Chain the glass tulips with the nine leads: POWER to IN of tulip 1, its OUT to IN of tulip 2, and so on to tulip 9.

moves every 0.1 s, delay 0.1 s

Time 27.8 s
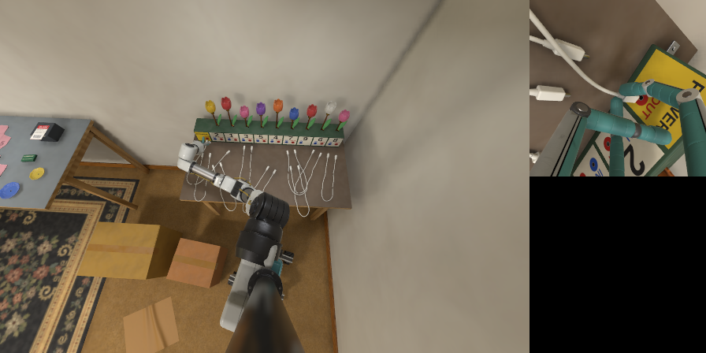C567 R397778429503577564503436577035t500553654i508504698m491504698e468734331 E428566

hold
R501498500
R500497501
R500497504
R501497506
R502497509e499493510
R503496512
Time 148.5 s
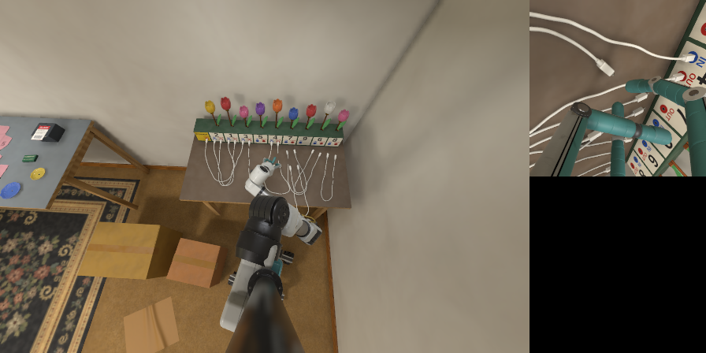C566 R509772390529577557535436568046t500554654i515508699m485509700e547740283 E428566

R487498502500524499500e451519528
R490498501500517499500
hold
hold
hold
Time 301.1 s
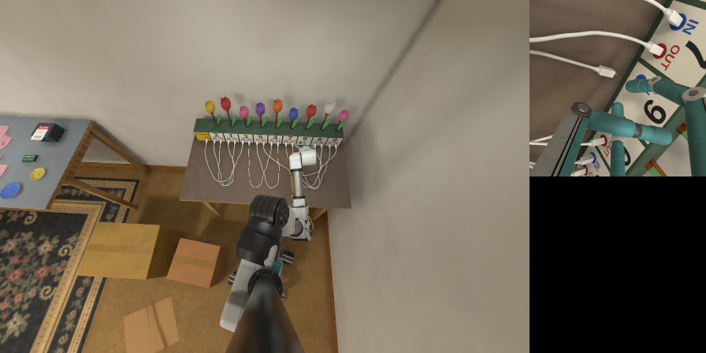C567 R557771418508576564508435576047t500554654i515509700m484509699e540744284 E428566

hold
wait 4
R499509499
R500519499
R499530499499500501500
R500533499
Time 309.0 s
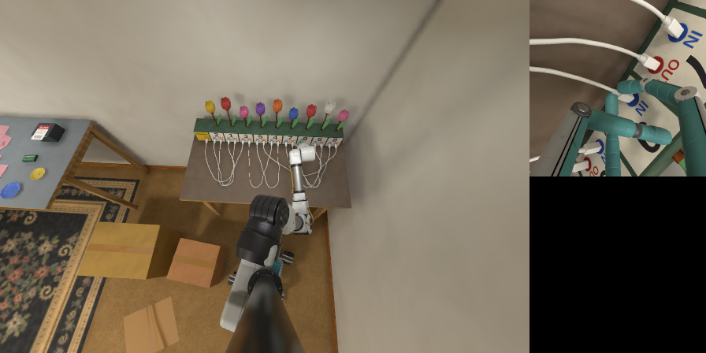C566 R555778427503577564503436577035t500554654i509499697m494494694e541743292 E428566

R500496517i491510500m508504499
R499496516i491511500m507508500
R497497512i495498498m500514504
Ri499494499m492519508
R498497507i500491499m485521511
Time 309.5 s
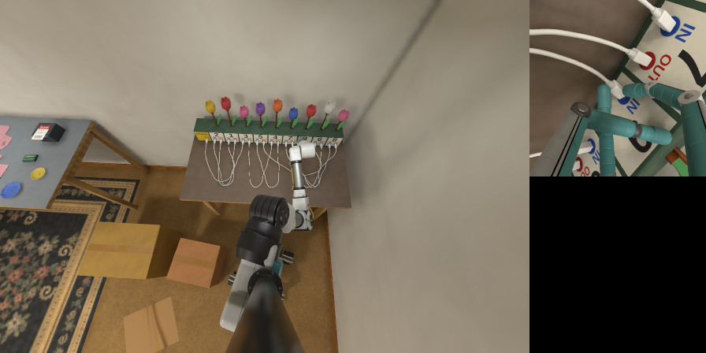C566 R555777432503577564503436577043t500554654i509508699m501482688e542742297 E428566

hold
R501497505i497497499m500502500
R502498505t500503499i497500499m502499499
R502499505t500504498
R502500505t500506498
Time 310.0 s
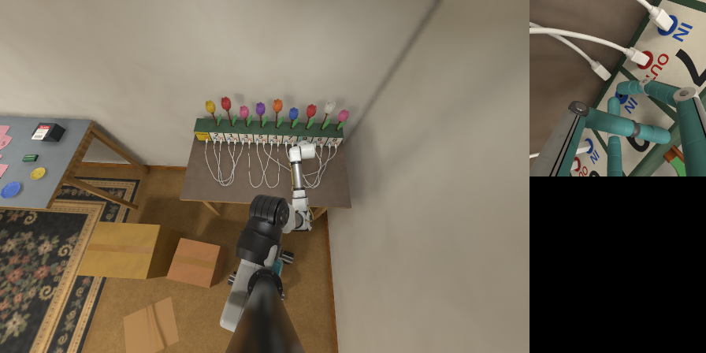C566 R555777432503575566503434575034t500552655i508500698m490500697e541743297 E428566

R502499505t500506498
Rt500506498
hold
R500500501500500500500t500503498
Rt500501499
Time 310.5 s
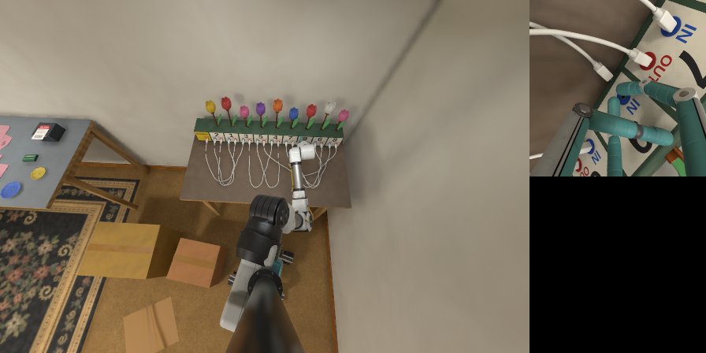C566 R556777432504575566502434575036t500555654i507500698m490500697e541743296 E428566

Rt500499499
Rt500497500
R499498500t500495501
Rt500495504i508508502m495508502
Rt500496505
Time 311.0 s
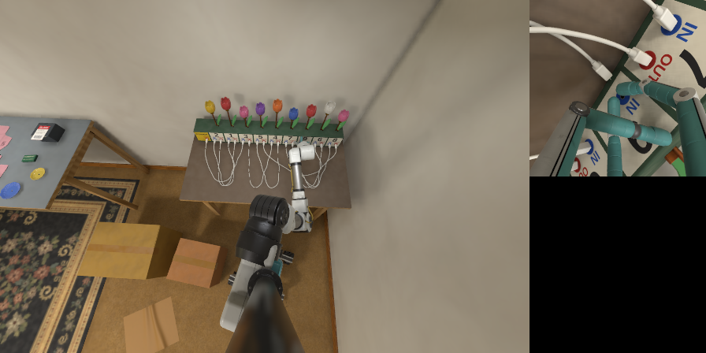C567 R555778431504575566502434575033t500552653i507501698m490501697e541743294 E428566

Rt500501501
Rt500504499
Rt500508496i501501500
Rt500509495
Rt500508494
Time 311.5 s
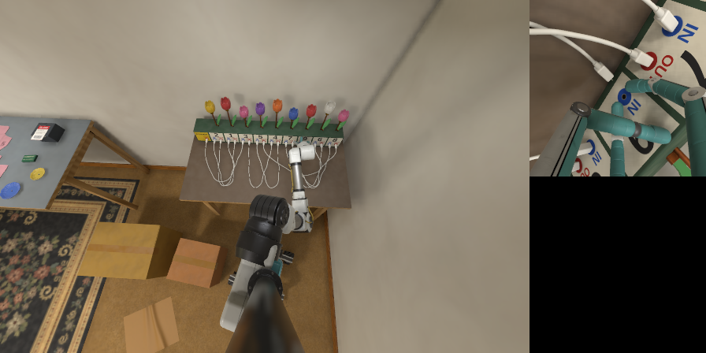C567 R555778430503575566502434575046t500554655i515508700m485508699e541743293 E428566

Rt500504495
Rt500499498
Rt500493501
Rt500489505
Rt500490506
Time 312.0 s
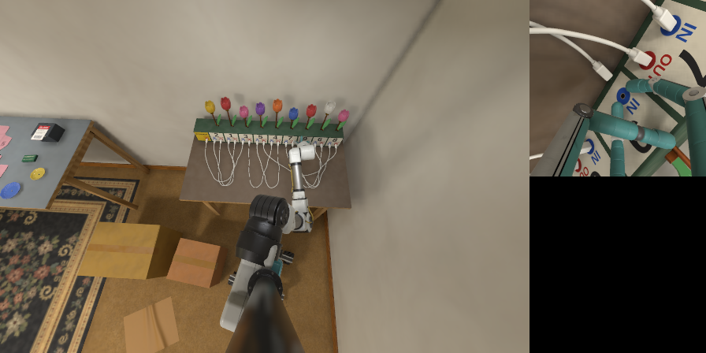C567 R555777431503575566502434575047t500554651i515509700m485508699e541743293 E428566

Rt500499503
Rt500504500
Rt500505498
R499493491500498500500t500503499
R499485481499496500500t500503498
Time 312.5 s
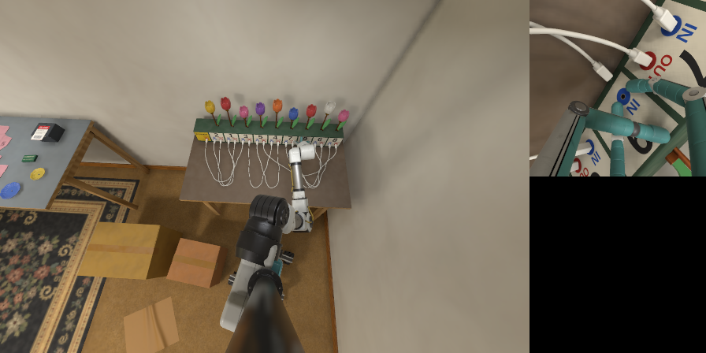C567 R555777431503575566502434575045t500552655i515509700m485508699e541743294 E428566

R494481466499493500500t500502499
R486482454498490501500t500501500
R479487450498489501500t500499501
R477492453499490501500
R481496466499493500500
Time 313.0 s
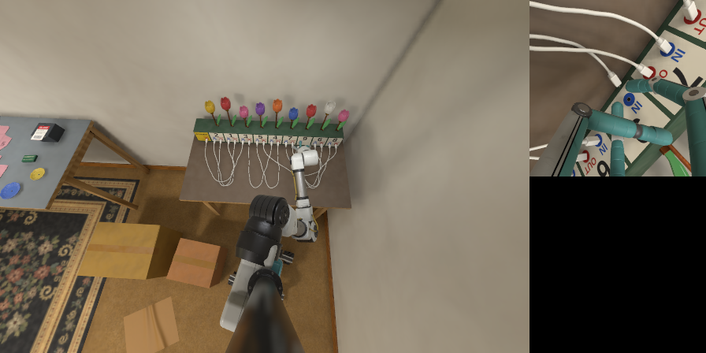C567 R550772416496576564495435576046t500554654i515509700m485508699e545741282 E428566

hold
hold
hold
hold
hold
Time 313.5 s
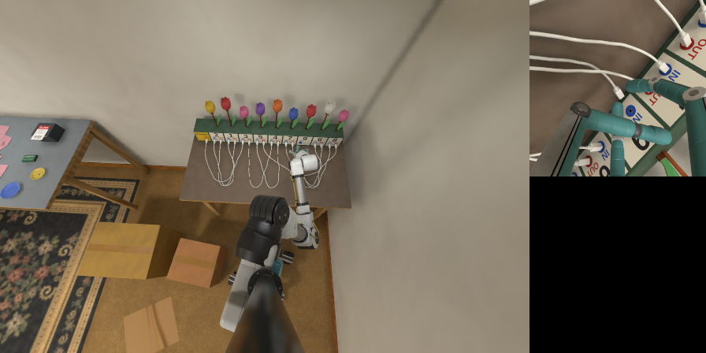C567 R547772410493577564491436576046t500553654i515509700m485508699e545740275 E428566

Ri490495500m510495500
R499499499
hold
Ri497498500
hold
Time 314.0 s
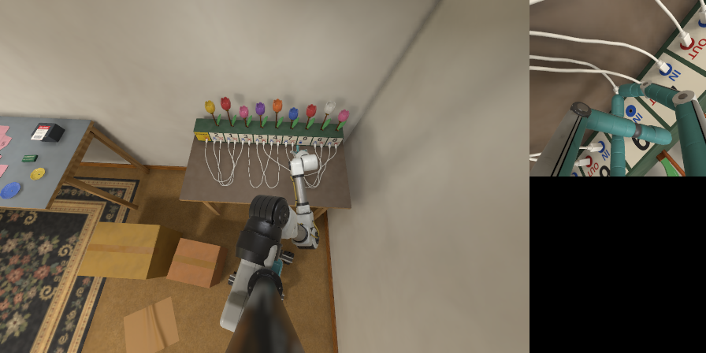C567 R547772410493577564491436576032t500553654i506504700m494503699e546740275 E428566

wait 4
R500508502
R501517504
R501526506
R501529507
R500529505501500501500
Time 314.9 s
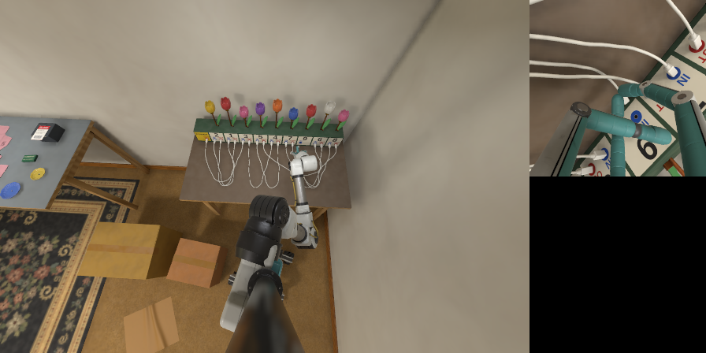C567 R547777411493577564491436576032t500553654i506503700m494503699e545741275 E428566

R499525502
R499517500
R499508499
hold
hold
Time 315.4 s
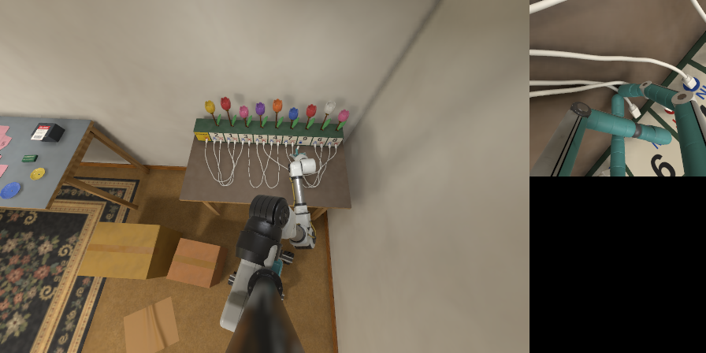C567 R547785412492576564492435576032t500553654i506504700m494503699e542742275 E428566

hold
R500499498500501499500
R502499493500507499500
R505500487499514499500
R507500483499520500500
R509500481500523500500
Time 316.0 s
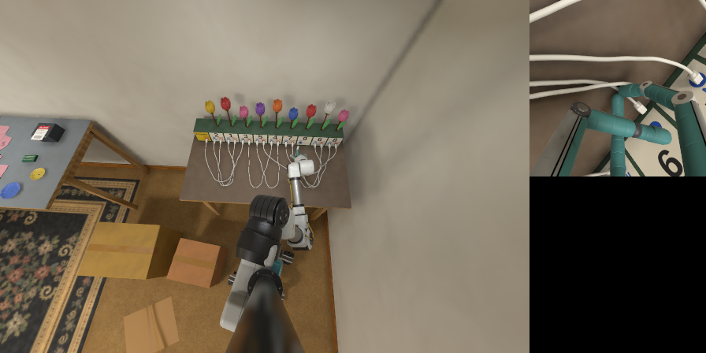C567 R549786410498577564498436577032t500553654i506504700m494503699e539743274 E428566

R509499481500524499500
R509500482500523499500
R506499487500517499500
hold
hold
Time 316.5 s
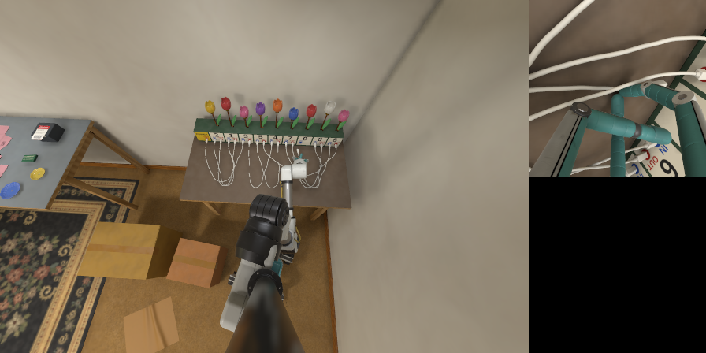C567 R554786404517577562520436574032t500553654i506505700m494503699e524748271 E428566

hold
hold
R499496499
R499485498
R500471499
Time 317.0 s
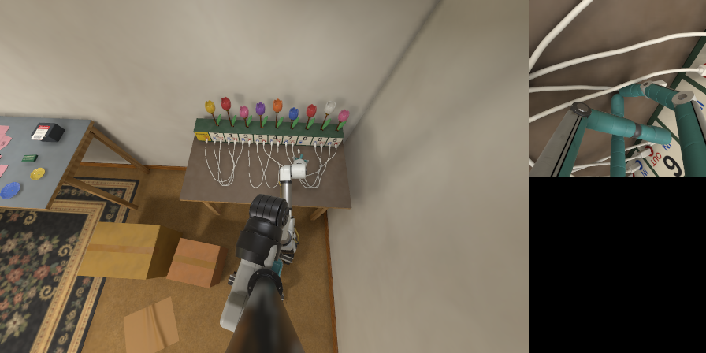C567 R554786403518577562521436574032t500553654i506504700m494503699e522749271 E428566

R502461508
R503459520
R505470533
R507483538
R505493530
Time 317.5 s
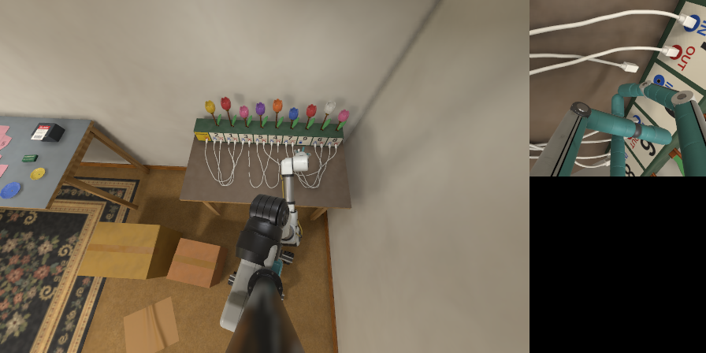C566 R555773410518577562521436574032t500553654i506504700m494503699e527748279 E428566

hold
hold
hold
R500498499
hold
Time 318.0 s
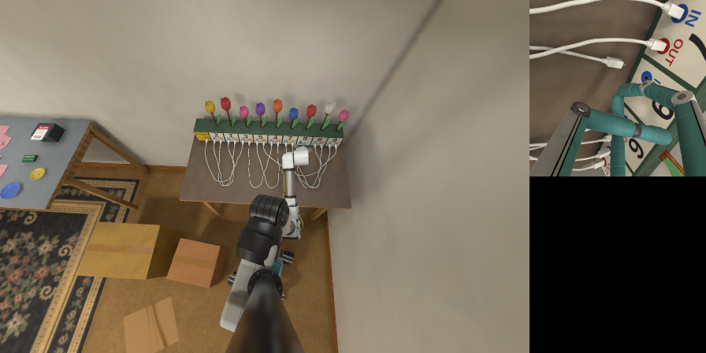C567 R556772416518577562521436574032t500553654i506504700m494503699e529748286 E428566

Ri504502499m496502499
hold
Ri504502499m495503500
Ri505503500m494504501
Ri506503501m494503501
hold
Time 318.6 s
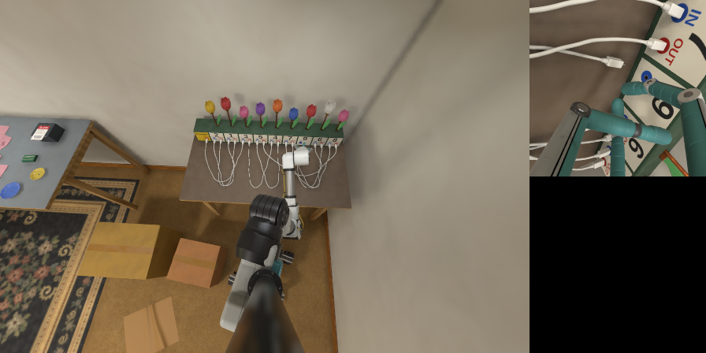C567 R556772416518577562521436574040t500553654i511506699m489506699e529748286 E428566

Rm498501500
hold
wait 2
R496508501500497500500
R493518502500493501500
R491528503500491501500
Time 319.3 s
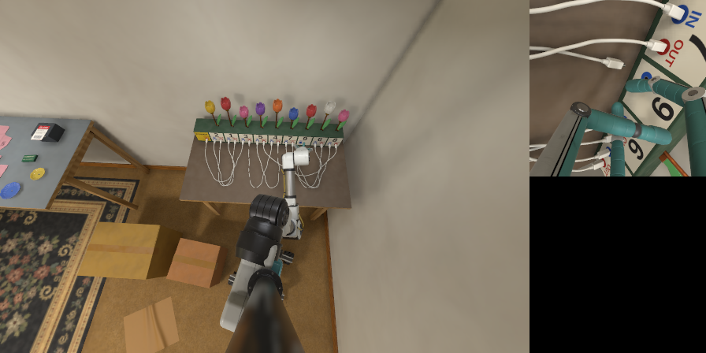C567 R556773416517577562520436574046t500553654i515508700m485509699e529748286 E428566

R491531503500490501500
R493531502500493500500
R495527501
R497518500
hold
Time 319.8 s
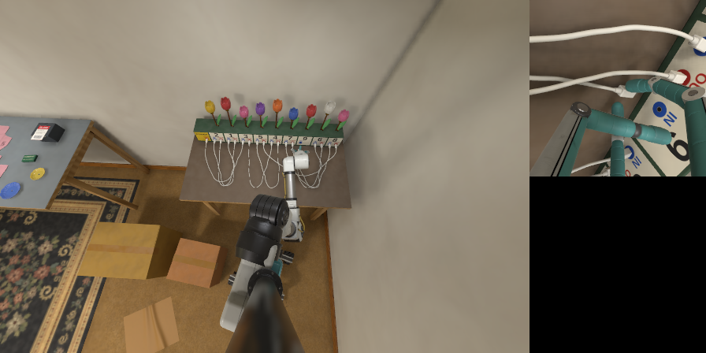C567 R553785417511577563513436576046t500553654i515508700m485509699e530748283 E428566

hold
hold
hold
Ri495497501m506497500
Ri491495498m508496499
Ri491495497m508496498
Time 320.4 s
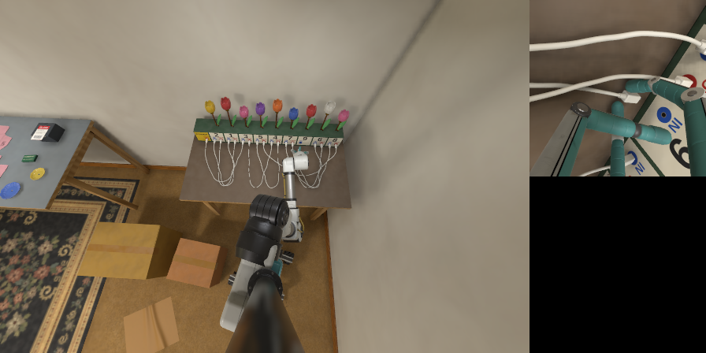C567 R553787418510577563513436576043t500553654i514508701m487507699e529748283 E428566

Ri493495497m508495497
Ri495497498m509494496
hold
Rm509494496
hold
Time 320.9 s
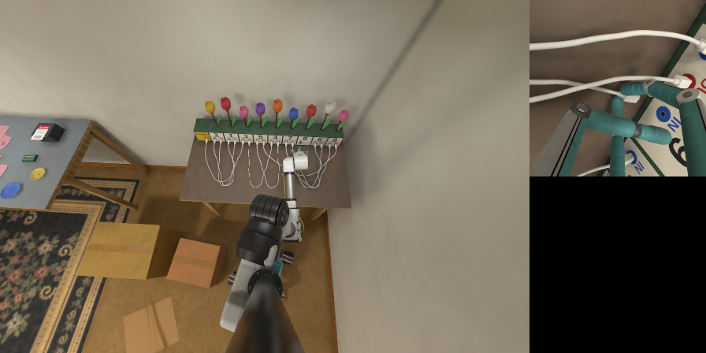C567 R553786418511577563513436576036t500553654i509505699m492504698e529748283 E428566

hold
Ri490496496m509496496
Rm510496496
Rm510497496
hold
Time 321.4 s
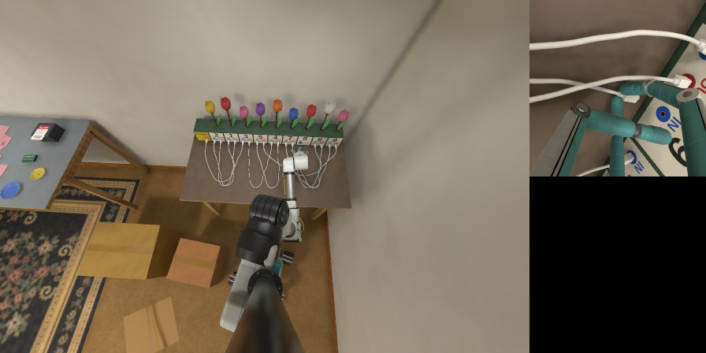C567 R553786418511577563513436576035t500553654i509504698m492504698e529748283 E428566

hold
Ri491497497
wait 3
R501488499500497500500
R502477501500493500500
R508472509500490500500
R511476516500490500500
R510486515500492500500
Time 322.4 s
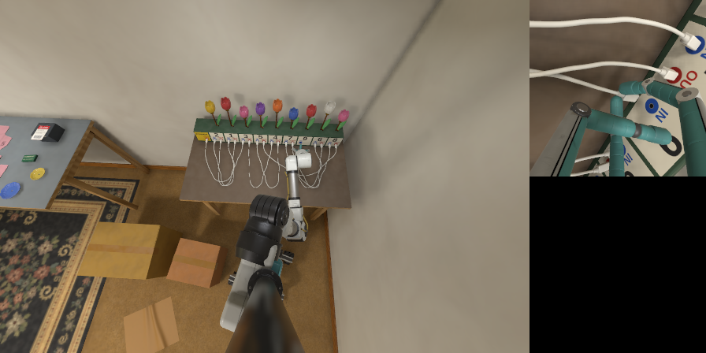C567 R554781419506577564507436576035t500553654i509503698m492503697e534746284 E428566

hold
hold
hold
hold
hold
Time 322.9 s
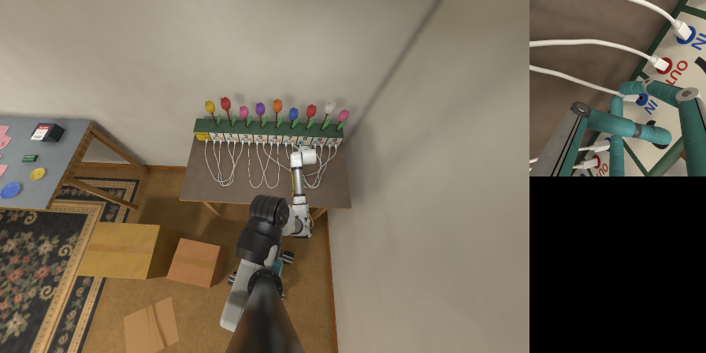C567 R556778422503577564503436577035t500553654i509503698m492503697e540744287 E428566

R499498500
R499497501i491498497
R499497502i492498497
R499498502
R499498502
R499498503m510497497
R499498503
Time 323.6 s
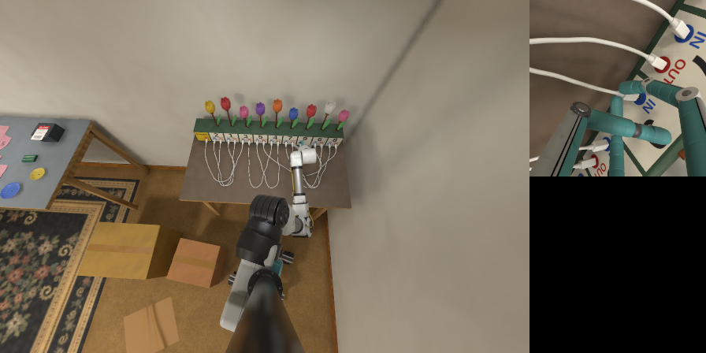C567 R556778423503577564503436577035t500553654i510502698m493503697e540743288 E428566

R500499503
R500499503
R501498503
R501498503
hold
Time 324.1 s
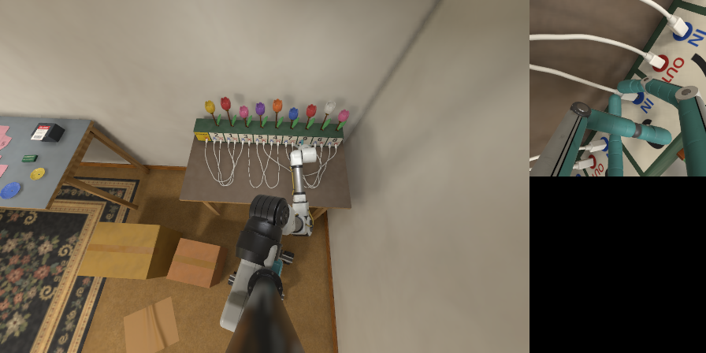C567 R556778425503577564503436577034t500553654i510500698m493500697e541743289 E428566

hold
hold
R498499496501501500500
R497500492
R497500492
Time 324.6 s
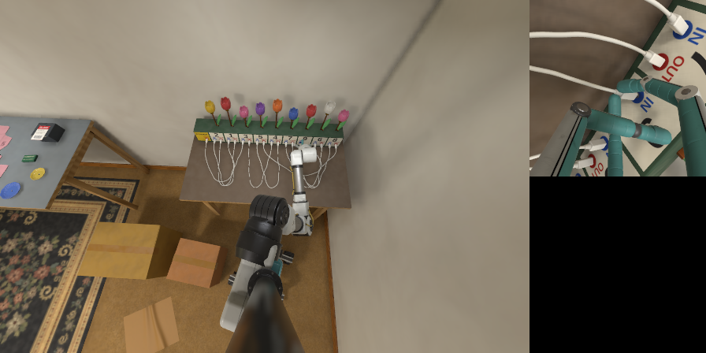C567 R556778425503577564504436577034t500553654i510500698m493500697e541743290 E428566

hold
hold
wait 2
R499498499
R499498500
R499498501
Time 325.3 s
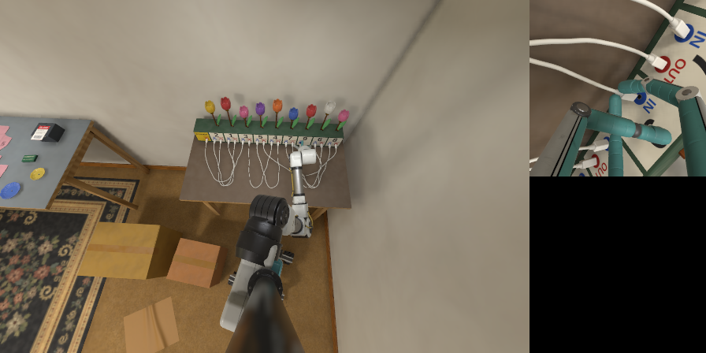C567 R556778423503576564504435576034t500553654i510501698m493500697e540744287 E428566

R499498502
R499498502
R499498503
R499499503
R499499503
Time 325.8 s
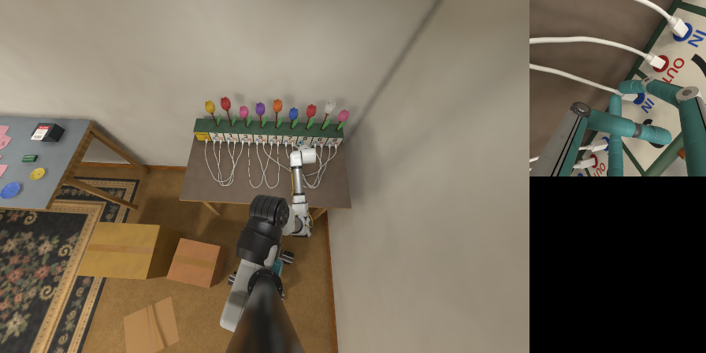C567 R556778424503576564504435576034t500553654i510502698m493500697e540744288 E428566

R501498503
R502497504
hold
hold
hold
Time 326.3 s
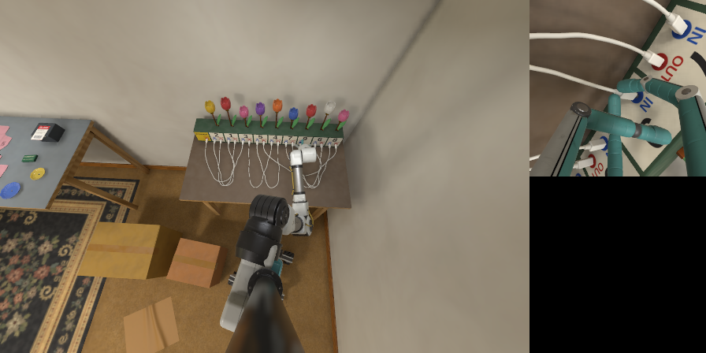C567 R556778425503577564504436576034t500553654i511499698m493499697e540743290 E428566

hold
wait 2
R500499502500499500500
R500498504
R500497509
R500496514
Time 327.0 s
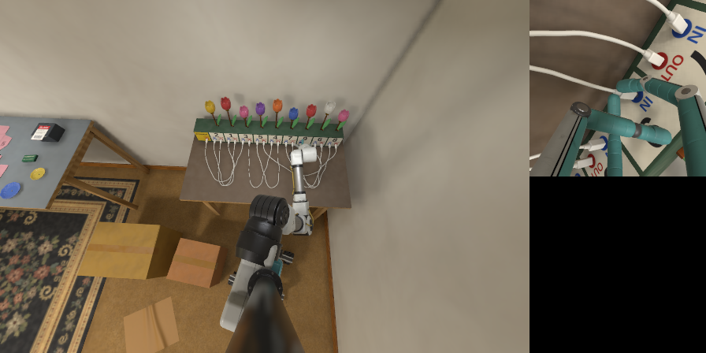C566 R556778426503577564504436577034t500553654i510499697m493498697e541743291 E428566

R500495518i491504499
R500494520i492507500m508506499
R499495517i493510501m507509500
R498497512i492509500m510508499
R497501498i489501497m508512502
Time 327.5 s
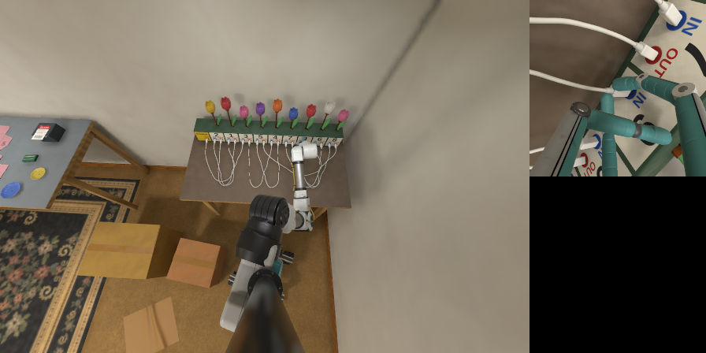C566 R557777430503577563504437577039t500553654i510493696m492490695e542742297 E428566

R497504486
R497504485
R498502489
Rm510505498
Ri491496497m511502497
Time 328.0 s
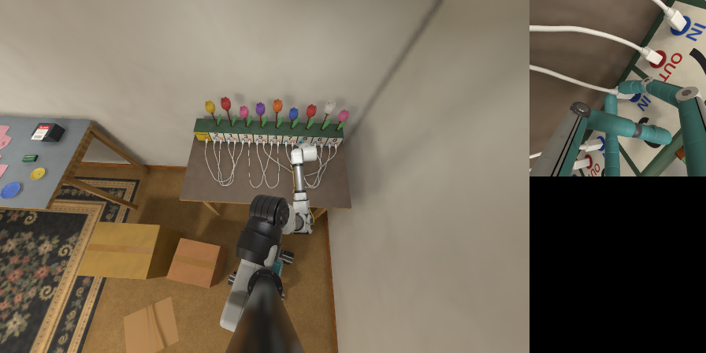C566 R557778427503577564504436577035t500553654i510502698m492495697e541743292 E428566

Rm512501496
Ri492497497m512500496
hold
Ri492497497m512499496
R499498497
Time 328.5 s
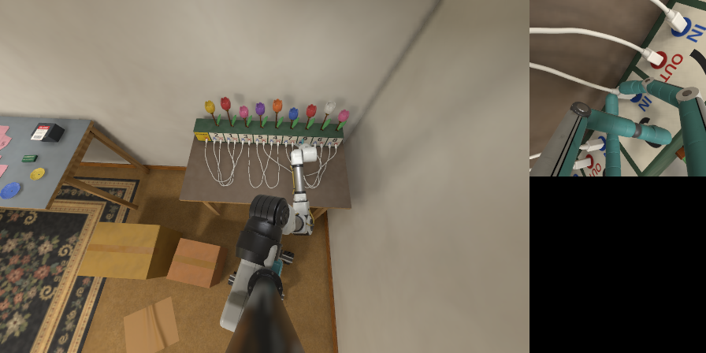C567 R556778426502577564503436577035t500553654i510503698m493496697e541743290 E428566

hold
hold
hold
R499497499
R499496501
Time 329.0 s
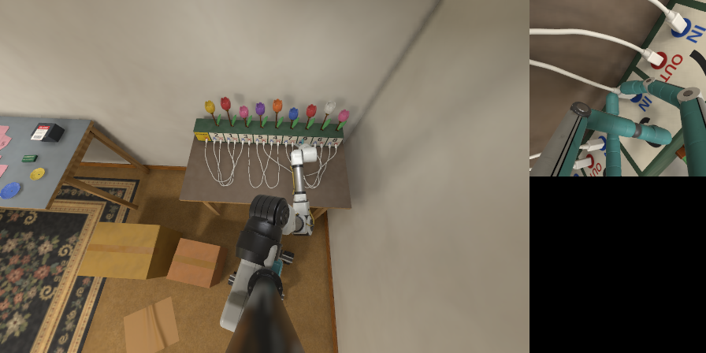C567 R556778425502577564503436576035t500553654i511504699m494496697e541743289 E428566

R499495505
R499494509
R499494513
R499495515
R500496517
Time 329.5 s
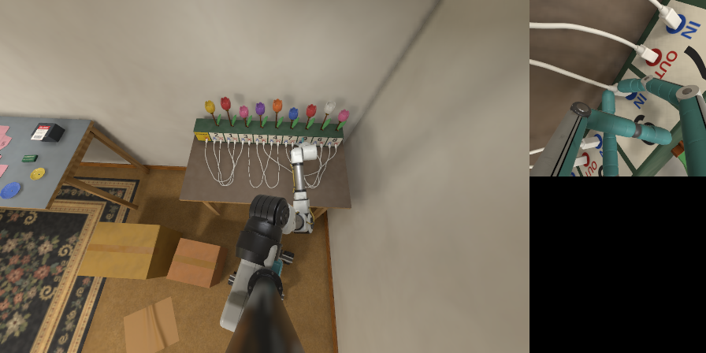C567 R556776427503577564503436577038t500553654i511500698m495490695e542743292 E428566

R500496518
R498497516i491500498m506511501
R497498512i494499499m500517505
R497497510i491499498m504515504
R498496510t500502500
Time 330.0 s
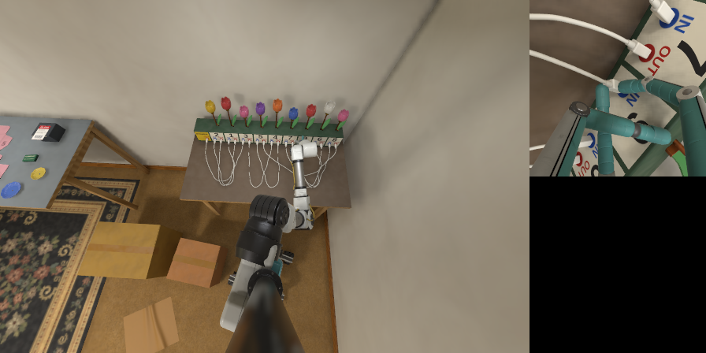C566 R557775433503577564503436577043t500553654i511501698m501480690e543742299 E428566

R499496510
R501497510t500503500
R501498510
R502500510
R501501510
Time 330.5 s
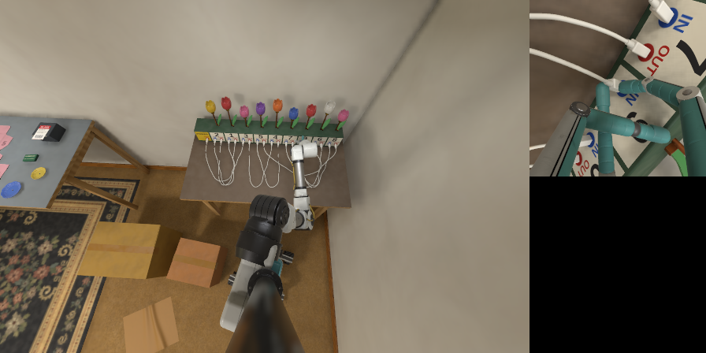C566 R557775433502576565503435576043t500552656i510502698m502480689e543742299 E428566

R500502511
R499501511
R497501511
R497500511
R497498511
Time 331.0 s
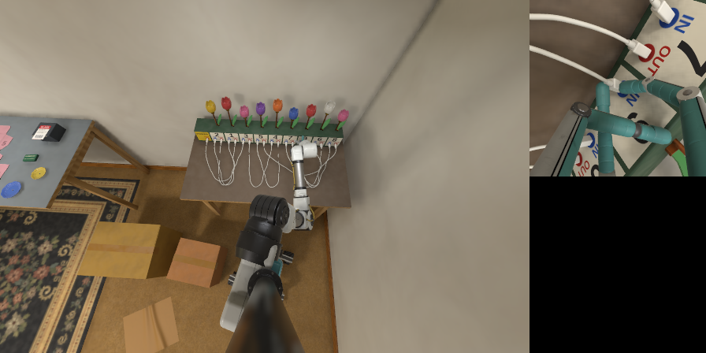C566 R557776434503576565503435576044t500553655i510502698m503479689e543742299 E428566

R498498511
R499499509
R499501498
R499503488
R499504486
Rt500498499i492494496m504512502
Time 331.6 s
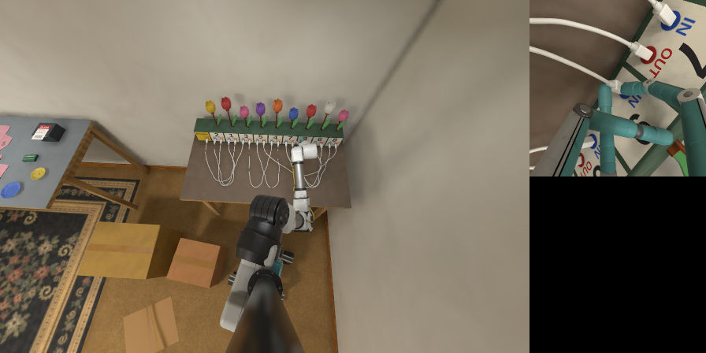C566 R557776430502576565503435576042t500555655i509506699m501484692e542742296 E428566

R499500493i491489495m507506499
Ri491487496m508503498
Rm508501497
Ri492492497m505506500
Ri496494498m499509503
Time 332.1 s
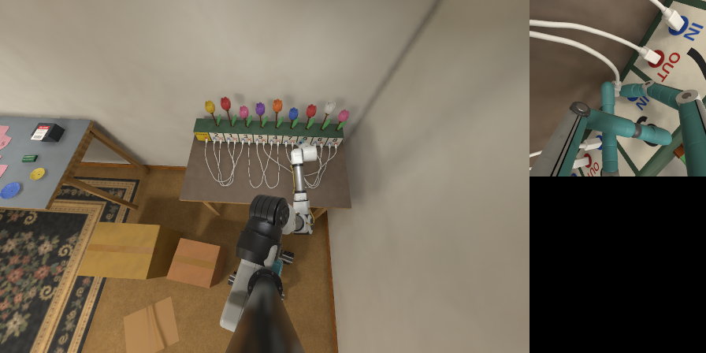C567 R556777426502577564503436577039t500553654i506505698m506484690e542743291 E428566

hold
Ri508505500m489505508
Ri513506499m476513510
Ri511505497m476513509
Ri507503500m481515505
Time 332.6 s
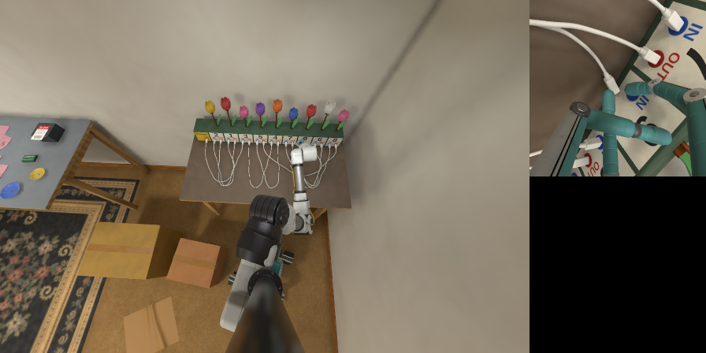C567 R556777426502577564503436577040t500553654i512509698m494491698e542743291 E428566

Ri500499502m495511501
Ri497497503m503508499
Rm506504498
Rm505502498
hold
